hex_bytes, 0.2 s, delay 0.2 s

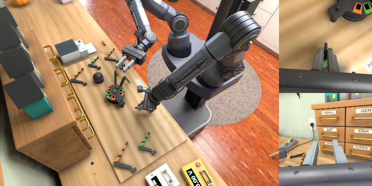R -78 576 543, -56 3 -83, -83 1 56, 30. L 7 770 456, -50 86 8, 13 -2 99, 8. Base. Camera 821, 0 82 58, 100 0 0

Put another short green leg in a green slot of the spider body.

7FE7FF806800800800B988E78217C27158AD5CCFEE800800800
